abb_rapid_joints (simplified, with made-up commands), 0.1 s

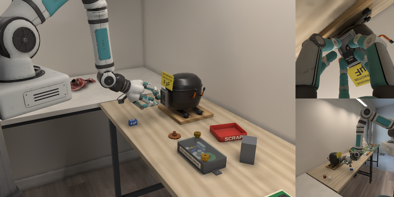R joints -12 52 123 35 -54 -3, 628 5 102, 79 -31 -52, 49 -19 85, 35, tips 0 -24 146, 24 -8 146, 18 20 146, -17 19 146, -23 -8 146. Torso joints 831. Base. Camera -208 -804 550, 65 67 -36, 71 -71 -3
MoveAbsJ [-12.5,52.0,123.0,35.5,-54.3,-3.1], v10, fine, tool0;
g_MoveTo 34.6;
Set_thumb [0.0,-24.0,145.9];
Set_index [23.8,-7.8,145.8];
Set_middle [17.8,19.5,146.1];
Set_ring [-17.1,19.0,145.9];
Set_little [-23.4,-7.8,145.8];
Set_torso [830.8];
Set_base [0.0,0.0,0.0];

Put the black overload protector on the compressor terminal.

MoveAbsJ [-12.1,52.4,122.0,35.7,-54.3,-4.1], v40, fine, tool0;
g_MoveTo 32.5;
Set_thumb [0.0,-24.1,146.0];
Set_index [23.6,-7.8,145.8];
Set_middle [14.2,20.4,145.7];
Set_ring [-14.0,19.2,145.4];
Set_little [-23.2,-7.9,145.8];
Set_base [-0.3,-0.2,0.0];
